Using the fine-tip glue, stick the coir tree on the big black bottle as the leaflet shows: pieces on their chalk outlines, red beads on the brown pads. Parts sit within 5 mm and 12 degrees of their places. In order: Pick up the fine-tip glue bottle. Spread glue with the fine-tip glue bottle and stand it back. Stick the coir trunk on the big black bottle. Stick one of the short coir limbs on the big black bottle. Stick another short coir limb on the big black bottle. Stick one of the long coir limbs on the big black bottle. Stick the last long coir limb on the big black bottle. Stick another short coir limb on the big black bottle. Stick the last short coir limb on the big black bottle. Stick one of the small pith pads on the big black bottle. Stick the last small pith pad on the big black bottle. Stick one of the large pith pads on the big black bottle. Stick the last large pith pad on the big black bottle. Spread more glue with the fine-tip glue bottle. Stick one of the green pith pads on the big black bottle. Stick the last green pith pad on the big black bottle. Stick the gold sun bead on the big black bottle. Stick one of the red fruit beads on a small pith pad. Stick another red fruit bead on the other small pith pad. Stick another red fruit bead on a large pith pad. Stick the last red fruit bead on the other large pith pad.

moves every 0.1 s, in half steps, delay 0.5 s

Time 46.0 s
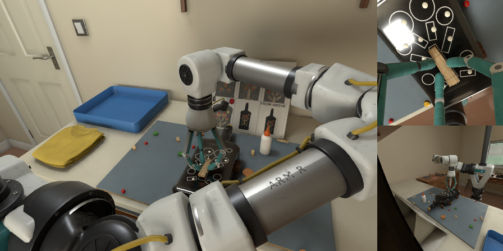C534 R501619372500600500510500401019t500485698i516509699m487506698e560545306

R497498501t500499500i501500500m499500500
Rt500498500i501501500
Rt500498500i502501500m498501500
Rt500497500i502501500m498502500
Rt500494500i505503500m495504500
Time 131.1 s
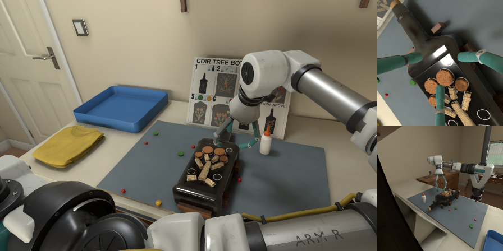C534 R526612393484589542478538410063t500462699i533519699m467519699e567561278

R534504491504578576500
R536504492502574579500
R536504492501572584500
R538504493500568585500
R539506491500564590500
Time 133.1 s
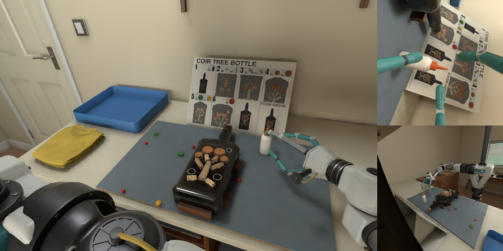C534 R560614390464522591532412534063t500462699i533519699m467519699e558577240

hold
R490510520
R480524542
R471544567
R467552578
R467550574
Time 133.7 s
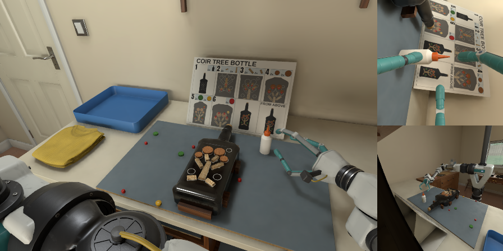C534 R565614390465518592547418534063t500462699i533519699m467519699e558577241

R473542561
R480530542500502500500
R486520529
R490510515
hold
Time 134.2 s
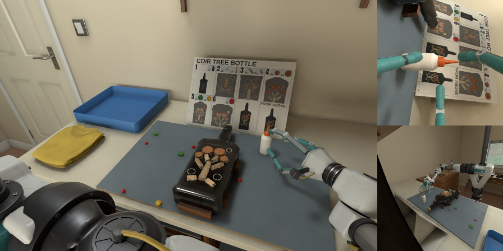C534 R561622401464517592547418534063t500462699i533519699m467519699e563580252

hold
Rt500502500i498499500m502499500
Rt500505500i496497500m504498500
hold
Rt500505500i496498500m504498500
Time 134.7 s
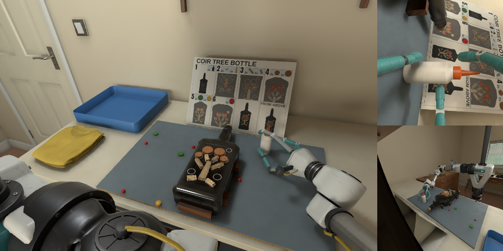C534 R557628409465517592547418533063t500462699i533519699m467519699e564583258

Rt500505500i496498500m503498500
Rt500505500i496498500m503498500
Rt500505500i496498500m503498500
Rt500505500i496498500m503498500
Rt500499500i496498500m499500500
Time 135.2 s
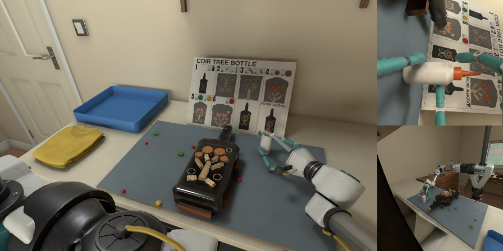C534 R557628409465517592547418533053t500467699i529517699m471517699e564582258

Ri497498500
Ri497498500
Ri497498500
Ri497498500
Ri497498500
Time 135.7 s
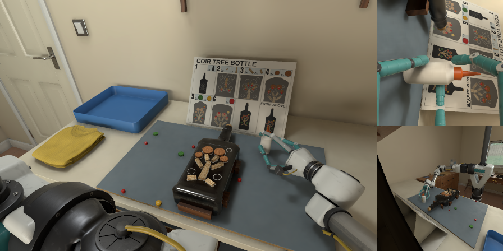C534 R557628409465517592547418533043t500473700i522513699m473516699e564582258

Rt500501500i500499500m501500500
Rt500505499i495497498m506497499
Rt500509498i490494497m511494498
hold
Rt500507498i489495497m511494497
Rt500505499
Rm512493497
Rm511494497
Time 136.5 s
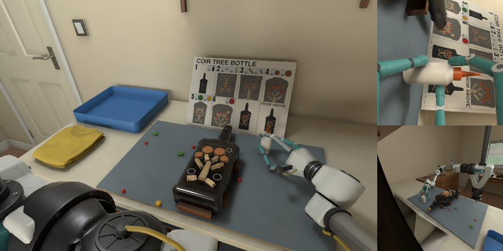C534 R557628409465517592547418533038t500474699i518510699m474515699e564582258

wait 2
R498484499
R498466499
R498440499
R496422500t500502500i492503499m511496498
R496424500t499500500i494504499m509497498
R496438500t500501500i493503499m511496498
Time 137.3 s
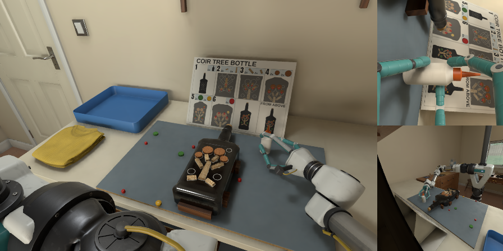C534 R557628409465517592547418533036t500476698i517509699m474515699e564582258

R498462499t500502499i491502498m513495497
Rt500503499i490501497m515494496
Rm514495497
Rt500502500m513496497
hold
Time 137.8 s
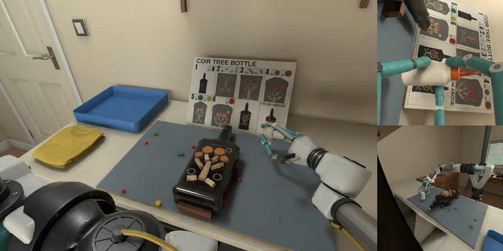C534 R557616409465518592547418534035t500477699i516507699m473515699e564580256

R496496500i490502498
Rt500501500
hold
R496494500i491501498
hold
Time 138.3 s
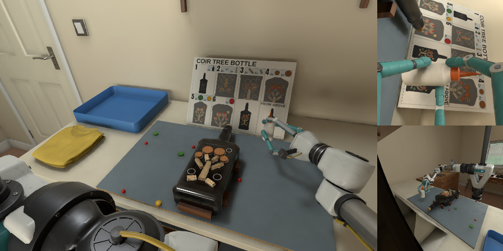C534 R558613409465518592547418533034t500477698i515508698m473515699e563579255

hold
Rm514496497
hold
hold
R486494496507494481500
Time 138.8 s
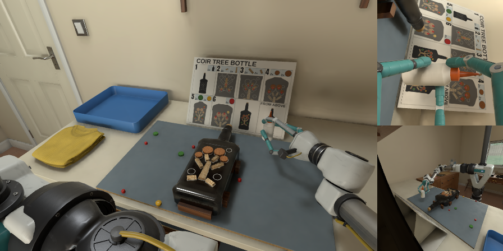C534 R557612409465517592547418533034t500477699i515508698m473515699e563579255

R474488493517488459500
R460482489528478430500
R452478486538472410500
R452478486544468398500m514495496
R455480485549468394500
R459482486552466393500
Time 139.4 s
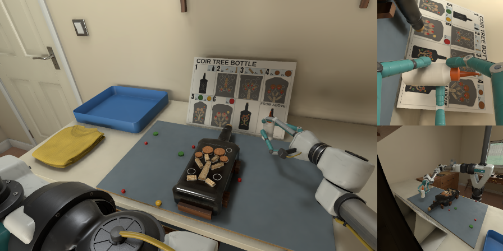C534 R557612409464517592542415532034t500477699i515508698m474516699e563579255

R459482486554466392500i491501498m512495497
R460482489556466393500e502494501
R460484489558466394500
R462482490559468396500m513495497
R463484488561468397500
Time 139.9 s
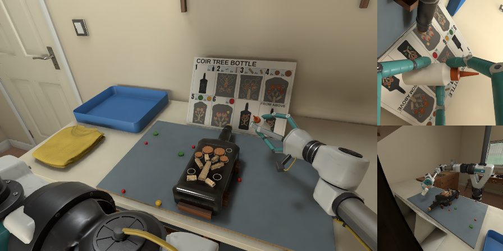C534 R547608406457517589473404506034t500477699i515508698m474515699e563579253

R463484488563468398500
R461486487564466399500
R460486489568466401500
R457486489570466402500
R454486487571466403500
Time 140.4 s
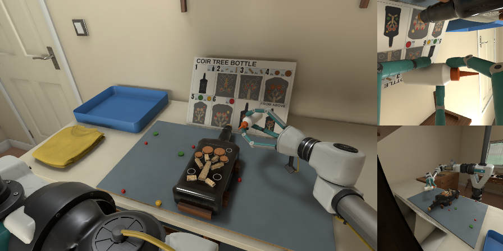C534 R539605403449517584419457460034t500477699i515508699m474515699e563579253

R450488485573468404500
R449492484570470412500m512495497
R449498484563472424500
R454508487544480445500
R463518491526488467500
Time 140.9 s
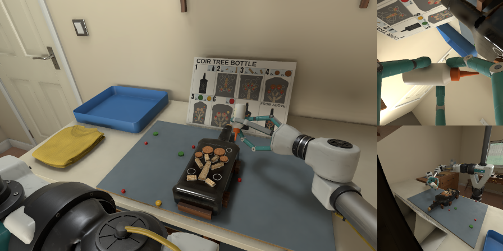C534 R530603400441517579432543440034t500477699i516508699m474516699e563580253

R477518492
hold
hold
hold
hold
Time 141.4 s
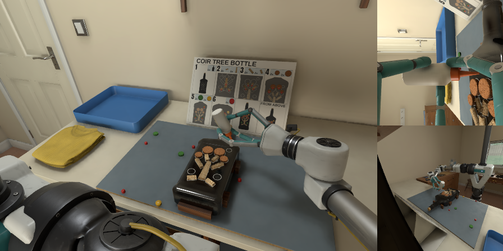C534 R521602397436517575478590461034t500477699i516508699m474516699e563581253

Rm512494497
hold
R500498500
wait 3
R493506500
R488514500
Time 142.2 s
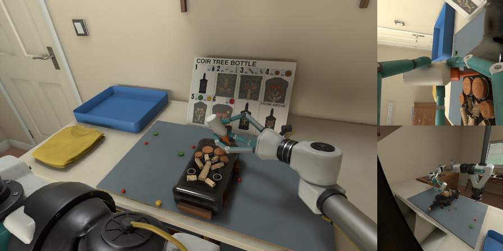C534 R518605396435517574485592465034t500477699i516508699m474516699e562581252

R488528500
R493534500
R496526500
R495510497
R489486484i491501498
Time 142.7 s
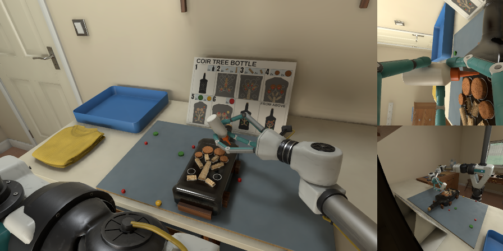C534 R518606396435517574485592465034t500477699i516508699m474516699e563581253

R480470461
R463470424
R447482390
R436492367e440442379
R436498367e430444382
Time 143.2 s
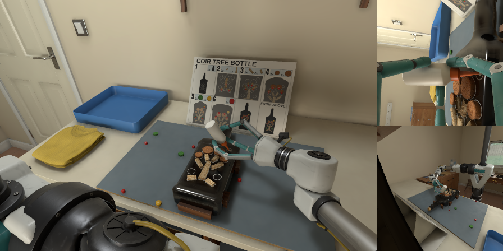C534 R517611396435517574485592465034t500477699i516508699m474516699e563583253

R453512406
R475526451
R490526486
R496512500500498500500
R486486503
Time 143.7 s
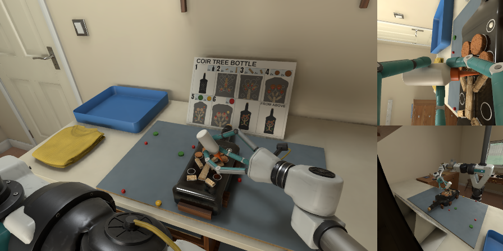C534 R509607377436518575485592465034t500477699i516508699m474516699e556574237

R473470509m512494497
R448472519
R429482526
R433492524
R449496517
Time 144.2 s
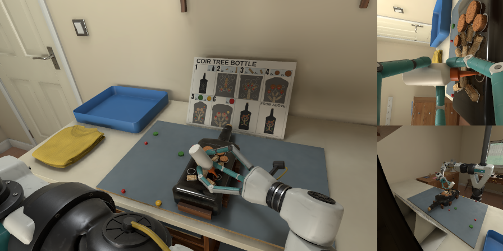C534 R504610368436517574485593465034t500477699i516509699m474516699e550570228

R465498511
R471498508
R473498509
R473496509
R473496509
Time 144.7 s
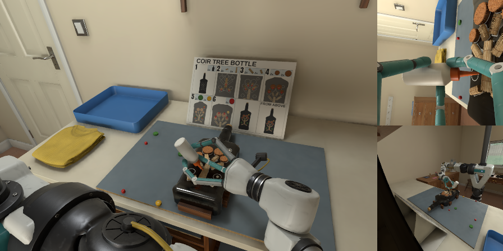C534 R493607372435517574485593465034t500477699i516509699m474516699e553573232

R477506507
R485522505
R492528502
hold
R498496499
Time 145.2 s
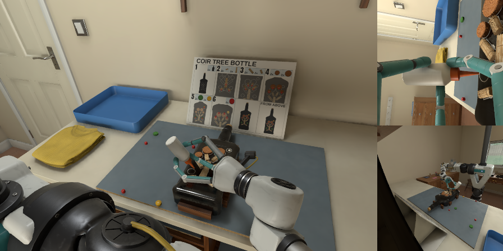C534 R487607374435517574485593465034t500477699i516509699m474516699e555574235

R498468499m512493497
R498460499
R496468500
R496484500m512494497
hold
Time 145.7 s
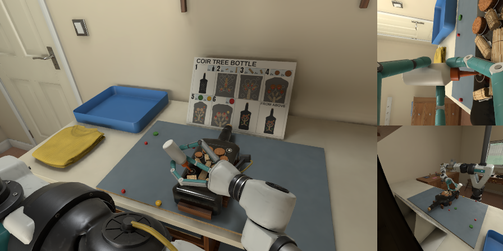C534 R486611375435517574485593465034t500477699i516509699m474516699e556576237

hold
hold
R523500564
R543504618e553536610
R542512617e551520610
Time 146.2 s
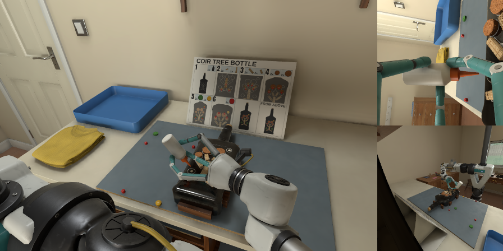C534 R486606375435518574485593465034t500477699i516509699m474515699e555575236

R523516572e526506567
R508512529e512494526
hold
R502494504
R508482505
R529482521
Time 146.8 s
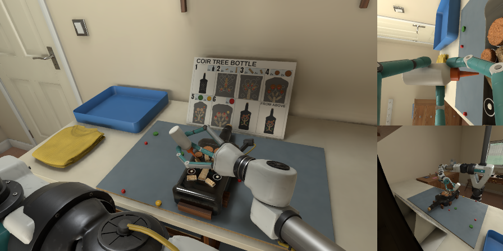C534 R491607389435517574485592465034t500477699i516509699m474515699e562579251

R548490533
R543504530
R523512517
R504510505
R498504499
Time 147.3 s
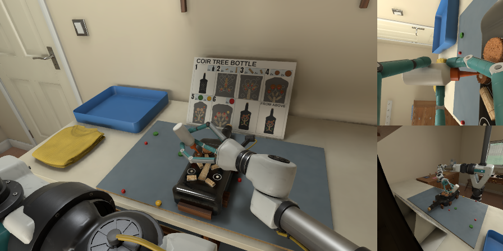C534 R493608392435517574485593465034t500477699i516509699m474515699e563578252

R502492497
R512482493
R539482484
R559490478
R552504478
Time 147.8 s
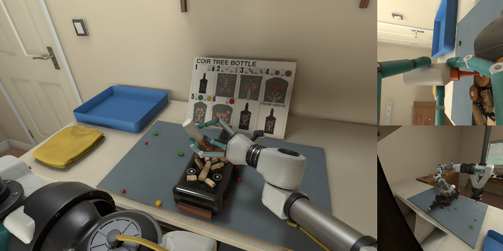C534 R500609397435517574485593465034t500477699i516509699m474515699e564578256

R529512488
R507512497
R498504499
R497492493
R500482486
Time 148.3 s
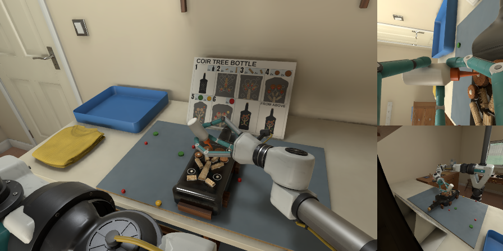C534 R507607394436517574485593465034t500477699i516509699m474515699e562578251

R506482464
R514490445
R512504451
R507512471
R498512492
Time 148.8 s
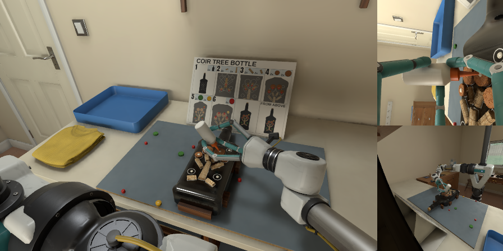C534 R509608393435517574485593465034t500477699i516509699m474515699e562578251

hold
R496488500
R498474499
R498474499
hold
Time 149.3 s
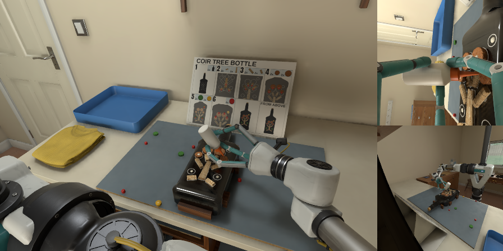C534 R512608385436517574485593465034t500477699i516509699m474515699e559578242

hold
R497496501
hold
hold
R503478502m512495497
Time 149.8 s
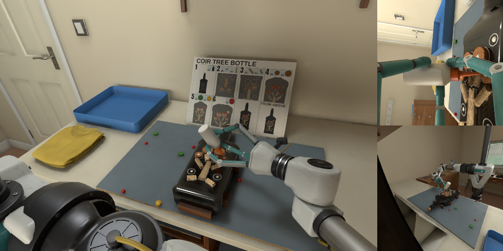C534 R512606385435517574485593465034t500477699i516509699m474515699e558577242

R510462506497502505500
R528462516479510525500
R542476524460518548500m512494497
R551490528443526571500
R553498529433530583500
R551502528430532591500
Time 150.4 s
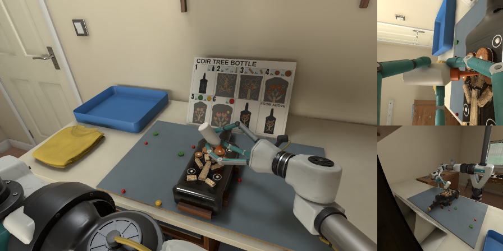C534 R512604385435517574485593465034t500477699i516509699m474516699e558577242

R547506527428532594500
R543508525430534595500
R540508523432534596500
R539508520433536597500
R539508520437536600500
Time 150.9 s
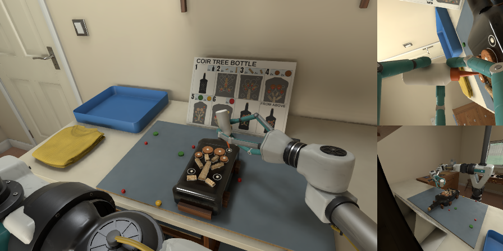C534 R523601392440518578439554442034t500477699i516509699m474516699e560577245

R539510520438536601500
R536510521440536602500e507496512
R536512521442534603500m513494497e509492513
R538510522444536602500
R540512523446536603500
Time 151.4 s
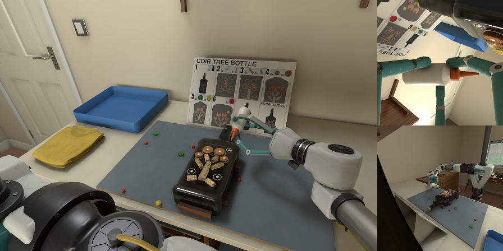C534 R533603397448519583416470454034t500477699i516509699m474515699e561577247

R542512524446536603500
R544514523449536605500
R548514526452536605500
R549516527457534598500
R547518527464530586500
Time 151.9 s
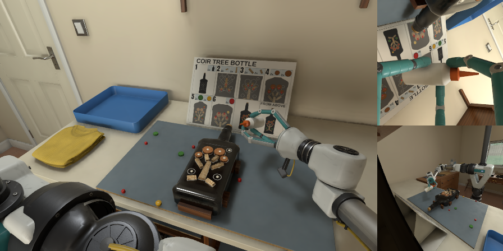C534 R542606402455519587453412495034t500477699i515509699m474515699e562576249

R536528521475522562500
R520542513485514538500
R510556504m512495497
R502560501
R498556499m513495497e506508520
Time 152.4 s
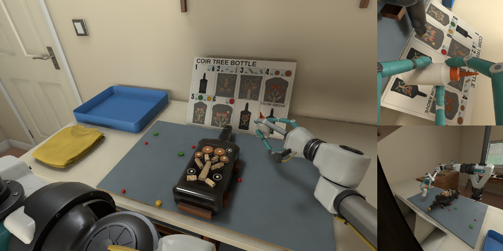C534 R554610408464521591535413534034t500477699i515509699m474515699e563576255

R496546500e503504514
R497530501e502504511
R497522498498500499500
hold
hold
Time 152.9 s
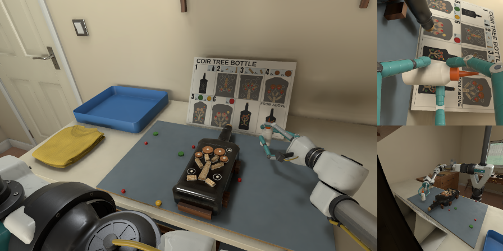C534 R557622410465521591551422537034t500477699i515509699m474515699e564578259

Rm512494497
Ri491500498
R497500501
hold
hold
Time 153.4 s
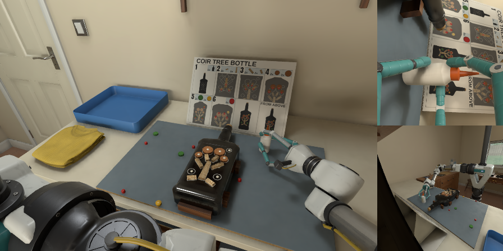C534 R557627410465521591551422537034t500477699i516509699m474516699e565578260

Rt500501500i495500499m506497499
Rt500499500i500499500m500499500
Ri501500500m499500500
Rt500498500i501501500m499500500
Rt500497500i501501500m498501500
Rt500497500i502501500m498501500
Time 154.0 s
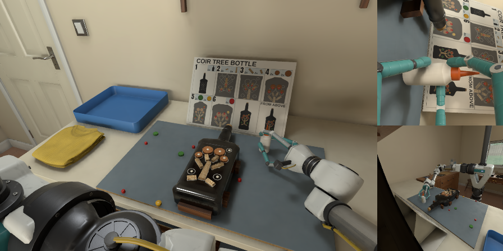C534 R557627410465521591551422537035t500477699i516509699m475516699e565578260

Rt500491500i511506500m493504500
Rt500490501i513508500m492504500
Rt500492501i511506500m495502500
Ri505503500m499499500
Rm502498500
